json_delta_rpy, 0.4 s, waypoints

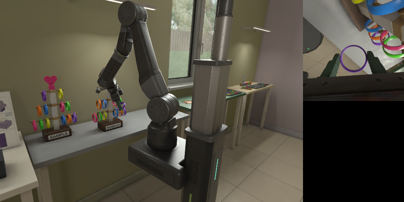R 458 -70 179, 3 -43 -90, 80 -54 28, 60. Base. Camera -419 636 522, 63 -73 -27, -75 -66 3

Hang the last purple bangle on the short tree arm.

{"arm": {"position": {"x": 41.8, "y": 89.2, "z": 57.7}, "rotation": {"roll": -23.8, "pitch": 6.5, "yaw": 3.4}, "grip": 0.50}, "base": {"forward": 0.0, "left": -0.1, "turn_left": 0.0}}
